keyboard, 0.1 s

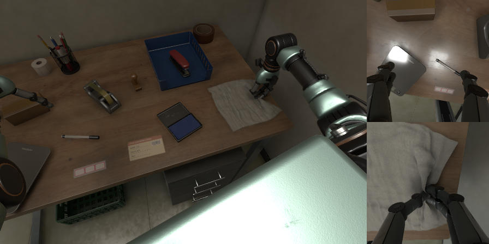R 316 625 543, 2 100 -1, 93 -1 35, 0, tips 0 -8 146, 12 5 147, -12 5 148. L -493 487 349, 0 100 0, 88 0 47, 126, tips 0 75 145, 12 -74 147, -12 -74 147. Camera 647, 0 84 55, 100 0 0

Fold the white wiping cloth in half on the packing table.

R> a5 r7 s2
